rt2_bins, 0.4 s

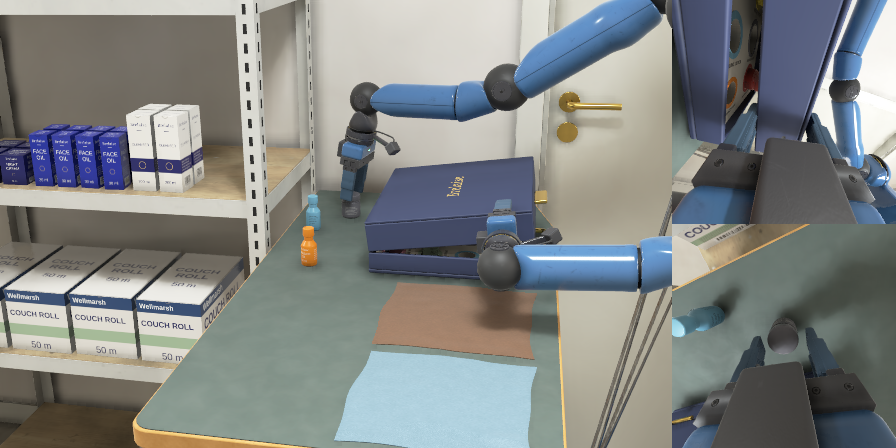R 719 -339 63, 17 -3 -99, -17 -99 0, 60. L 353 -12 116, 0 -100 -1, 12 -1 99, 68. Base. Camera 310 1544 661, 22 -92 -33, -97 -23 -2

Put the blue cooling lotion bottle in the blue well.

0 129 128 121 128 128 128 93 128 128 128 128 128 128 71 128 128 128
